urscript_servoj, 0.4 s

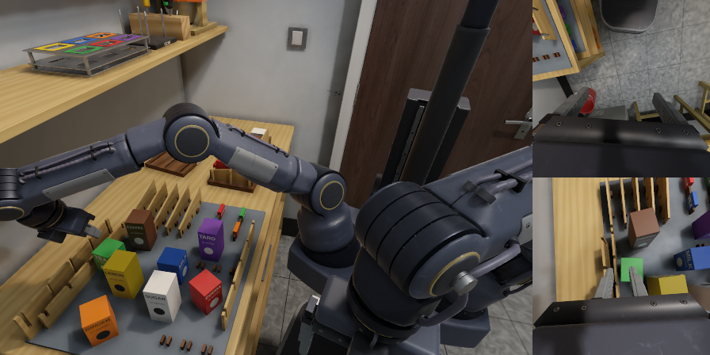R joints 34 45 -13 45 -30 95 -54, 379 -640 142, -49 -12 -87, -25 97 1, 26. L joints -41 36 -3 74 -14 83 41, 445 -34 267, 0 0 -100, 0 100 0, 110. Torso joints 498. Base. Camera 646 -70 655, -75 -35 -57, -45 89 5
servoj([0.5981, 0.7869, -0.2248, 0.7856, -0.5244, 1.6516, -0.9494]) # right
rq_move(195) # right
servoj([-0.7173, 0.6284, -0.0610, 1.2938, -0.2400, 1.4431, 0.7210]) # left
rq_move(0) # left
set_torso([0.498])
set_base([0.000, 0.000, 0.0000])

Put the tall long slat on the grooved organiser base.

servoj([0.6512, 0.9623, -0.2453, 0.5382, -0.5604, 1.7063, -1.0462]) # right
servoj([-0.7170, 0.6275, -0.0611, 1.2948, -0.2397, 1.4438, 0.7207]) # left
set_base([0.000, 0.000, 0.0002])
